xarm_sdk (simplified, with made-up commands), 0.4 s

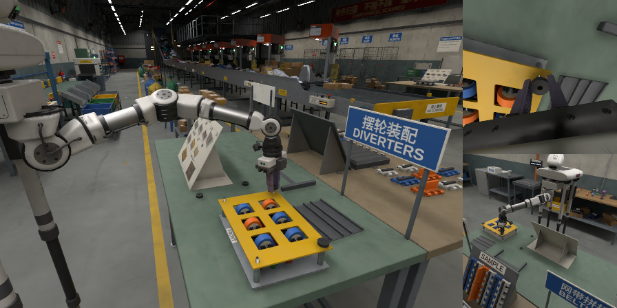R 912 -49 96, 6 -7 -100, 87 50 2, 27. Base. Camera 534 -775 534, 27 89 -36, 96 -29 -1
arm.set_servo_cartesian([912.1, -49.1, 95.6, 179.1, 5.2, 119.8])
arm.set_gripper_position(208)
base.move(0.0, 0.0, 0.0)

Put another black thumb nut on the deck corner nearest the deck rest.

arm.set_servo_cartesian([912.1, -49.1, 86.1, 179.1, 5.1, 119.8])
arm.set_gripper_position(3)
base.move(0.1, 0.1, 0.0)
